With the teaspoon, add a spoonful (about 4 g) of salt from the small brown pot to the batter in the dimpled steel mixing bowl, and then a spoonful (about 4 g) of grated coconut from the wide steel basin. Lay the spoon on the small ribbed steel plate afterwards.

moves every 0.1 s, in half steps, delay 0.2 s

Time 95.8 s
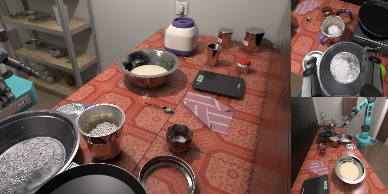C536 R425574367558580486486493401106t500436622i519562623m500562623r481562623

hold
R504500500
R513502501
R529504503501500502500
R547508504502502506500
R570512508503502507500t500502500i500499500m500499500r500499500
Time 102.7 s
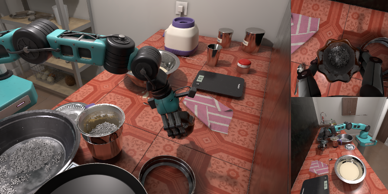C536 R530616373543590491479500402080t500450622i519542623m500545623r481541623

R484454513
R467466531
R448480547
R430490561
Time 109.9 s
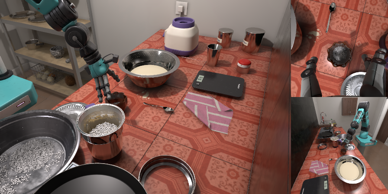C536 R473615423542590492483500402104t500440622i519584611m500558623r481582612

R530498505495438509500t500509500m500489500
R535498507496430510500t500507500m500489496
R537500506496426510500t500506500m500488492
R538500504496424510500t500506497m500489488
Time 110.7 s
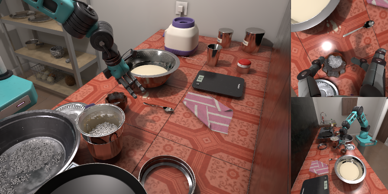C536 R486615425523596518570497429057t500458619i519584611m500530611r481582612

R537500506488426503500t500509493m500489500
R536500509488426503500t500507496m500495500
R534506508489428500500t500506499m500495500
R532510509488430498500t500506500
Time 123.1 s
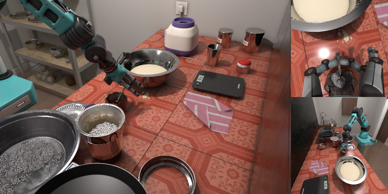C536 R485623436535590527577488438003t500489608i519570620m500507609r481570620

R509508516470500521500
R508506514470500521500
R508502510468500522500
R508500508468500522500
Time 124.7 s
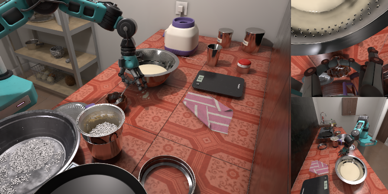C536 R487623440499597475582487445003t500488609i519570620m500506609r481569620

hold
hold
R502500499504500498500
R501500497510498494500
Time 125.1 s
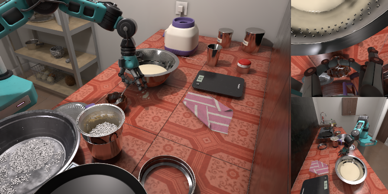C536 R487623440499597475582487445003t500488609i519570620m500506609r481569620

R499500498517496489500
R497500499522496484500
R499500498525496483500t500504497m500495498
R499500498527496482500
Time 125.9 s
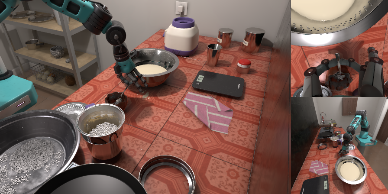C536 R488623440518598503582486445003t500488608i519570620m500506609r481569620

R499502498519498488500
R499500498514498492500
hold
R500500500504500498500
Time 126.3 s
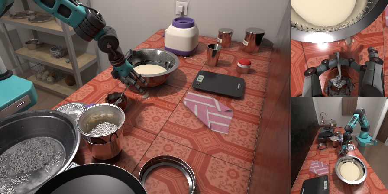C536 R488624441528594518582487444003t500489608i519570620m500506609r481569620

hold
hold
hold
hold
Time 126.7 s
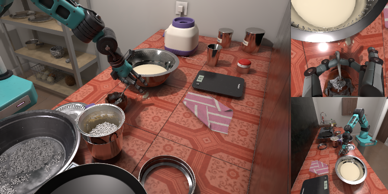C536 R488624441529594521582487444003t500489608i519570620m500506609r481569620

hold
Rt500504498
R500500500i500502499r500502499
R500496500i500503498r500503499
R500492500i500504498r500504498
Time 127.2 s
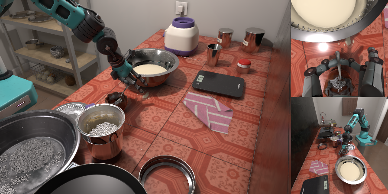C536 R488624441529594521582487444003t500489608i519570620m500506609r481569620

R500488500i500503498
R500484500r500502499
R500484500i500501499
R500486500
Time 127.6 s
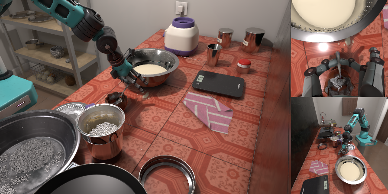C536 R488622441529594521582487444003t500489608i519573618m500506609r481573618

R500492500
hold
hold
R499496498504500498500
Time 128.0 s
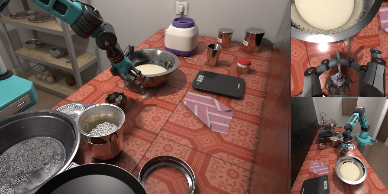C536 R488619441529594521582487444003t500489608i519574617m500506610r481574618

R497492499507498497500
R494486496515498494500
R494480496523498493500
R492478492528500490500
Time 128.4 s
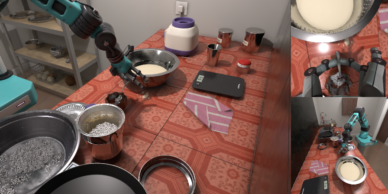C536 R487618440529593523582488444003t500489608i519574617m500506610r481574618

R492482492530500488500
R490484491527498487500
R490488491526498485500
R490490491526500485500
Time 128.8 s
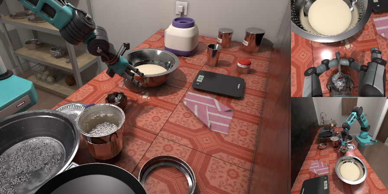C536 R486614440536584540582493443003t500489608i519574617m500506610r481574618

R492492490524500486500
R492494492519500488500
R495498493512500493500
hold
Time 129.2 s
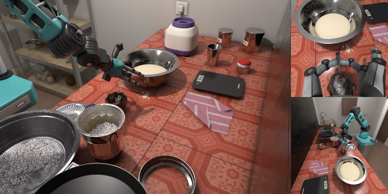C536 R484611438544571555581494442003t500489608i519574617m500506610r481574618

R499500498502500499500
hold
hold
hold
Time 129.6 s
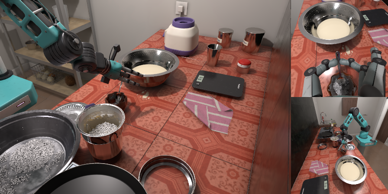C536 R483611437547566559581495442003t500489608i519574617m500506610r481574618

hold
R500504500501500497500
R500508500505500496500
R497512499508500494500
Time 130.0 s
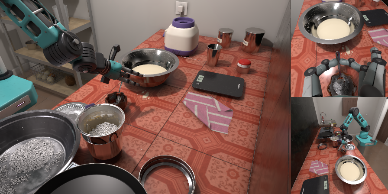C536 R483611437547566559581495442003t500489608i519574617m500506610r481574618

R497516497510500494500
R498518496508500494500
R498518496
R497516499497500503500m500493496
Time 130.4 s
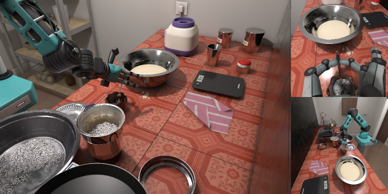C536 R483613437549561562581495441003t500489608i519574617m500506610r481574618

R500512500492500506500i500499501m500493495r500499501
R501512502487500510500t500505498i500497502m500492495r500497501
R501512502483500511500t500506497i500495503m500491494r500497502
R503512501481500512500
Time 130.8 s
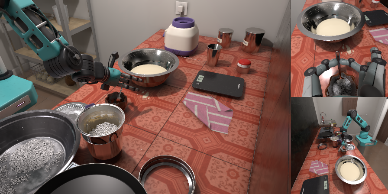C536 R483617437549562562581495441003t500489608i519574617m500506610r481574618

R503512503479500513500i500496502r500495502
R502512504481500512500i500497501r500497501
R501510502481500512500
R501510502481500512500i500497501r500497501
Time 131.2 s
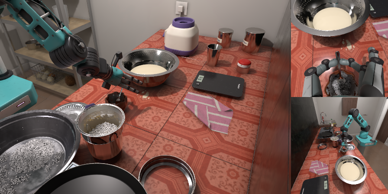C536 R483620437542574553582494442003t500489608i519569620m500506609r481570620

R503508503481502512500
R502506506481502512500
R505504507481500512500
R506504508480500515500
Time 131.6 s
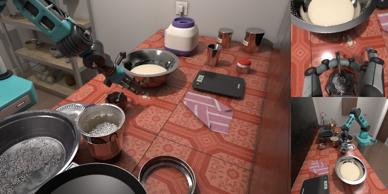C536 R483622437536584542582494443003t500489608i519566621m500506609r481566621

R506504510480500515500
R507504512478500514500
R507504512478500514500
R507504512476500516500
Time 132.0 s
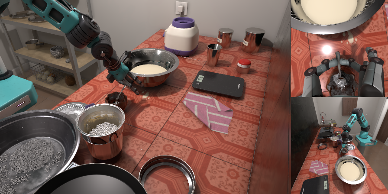C536 R484623439527592529582494444003t500489608i519566621m500506609r481565621

R508506510476500516500
R509506511475500517500
R506504510475500517500
R506504508475500517500
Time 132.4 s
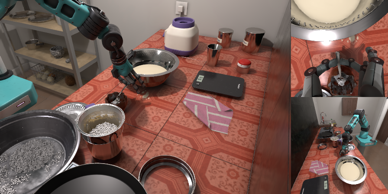C536 R486624441516598513583494445003t500489608i519566621m500506609r481565621

R504502505474500515500
R503498503472498516500
R501492502475500517500
R501492502480500515500
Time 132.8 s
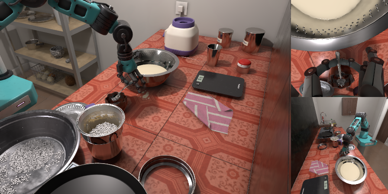C536 R487625442503600494584494446003t500489608i519566621m500506609r481565621

R501494502487500510500
hold
hold
hold
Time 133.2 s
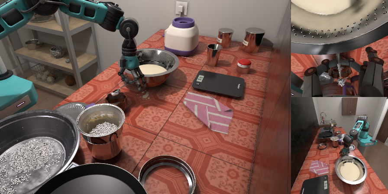C536 R487623442493598480585495447003t500489608i519566621m500506609r481565621

R498500501
hold
hold
R502498499505500496500
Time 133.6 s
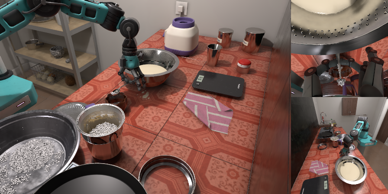C536 R487623442493598479585495447003t500489608i519566621m500506609r481565621

R502496499510500492500
R501494497518500486500
R499492498527500482500
R499490498533500480500
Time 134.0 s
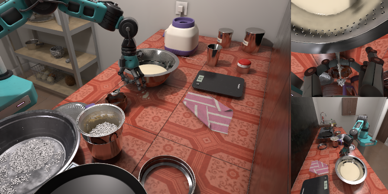C536 R487623442496598482584494447003t500489608i519566621m500506609r481565621

R497490499533500480500
R496490495532500478500
R495490493532500478500
R494492492531500481500
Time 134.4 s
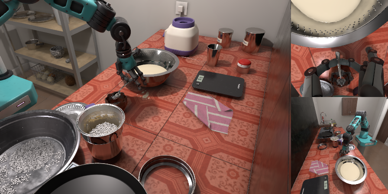C536 R487621443510599504584494446003t500489608i519566621m500506609r481565621

R494494490531500481500
R494492490533500480500
R493492488533500480500
R493490488530500479500
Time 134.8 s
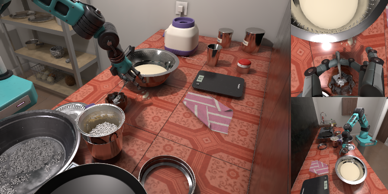C536 R486619441525593526583493444003t500489608i519566621m500506609r481565621

R493488488530500479500
R491486489531500481500
R491486489531500481500
R493488488530500479500
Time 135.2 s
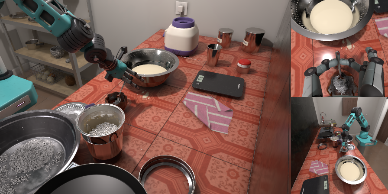C536 R485617439539580546582494442003t500489608i519566621m500506609r481565621

R493492488527500482500
R494500490521500487500
R497506493513500490500
R498512496504498498500
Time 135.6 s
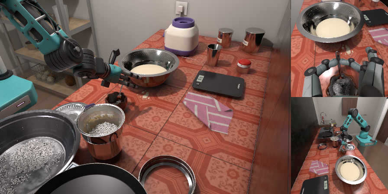C536 R483614437549562561581495441003t500489608i519566621m500506609r481565621

R499512498495498504500
R499512503489500509500
R501514502483502511500
R501512502481500512500
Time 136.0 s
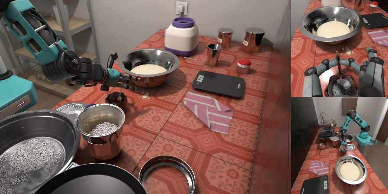C536 R483616436550558564581495441003t500489608i519566621m500506609r481565621

R503512501479500513500
R502512504479500513500
R502512504481500512500
R501512502481500512500
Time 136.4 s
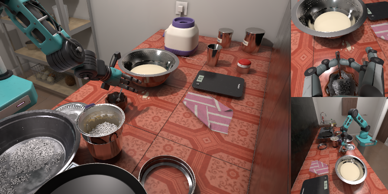C536 R483619436545570556581494442003t500489608i519566621m500506609r481565621

R500512500481500512500
R501510502481500512500
R502508504480500515500
R502506506480500515500
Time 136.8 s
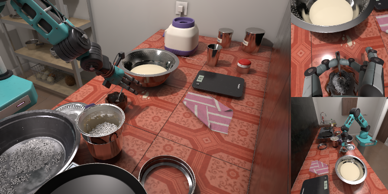C536 R483622437538581545582494443003t500489608i519566621m500506609r481565621

R505504507481500512500
R505504507481500512500
R505504507479500513500
R506504508478500514500
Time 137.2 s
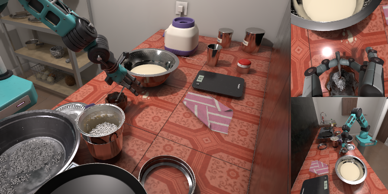C536 R483623437529590533582494444003t500489608i519566621m500506609r481565621

R506506508478500514500
R506506510478500516500
R506506510476500516500
R506506510475500517500
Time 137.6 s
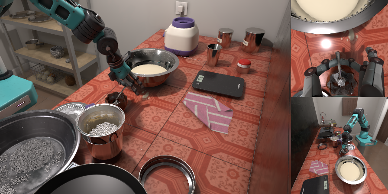C536 R484624439520596519583493445003t500489608i519566621m500506609r481565621

R508504510474500515500
R508502510475500517500
R506500510475500517500
R506494508476500514500
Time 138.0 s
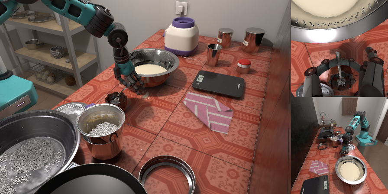C536 R486625440508600501584494446003t500489608i519566621m500506609r481565621

R505488507478500514500
R502488504483500511500
R500492504490500506500
hold
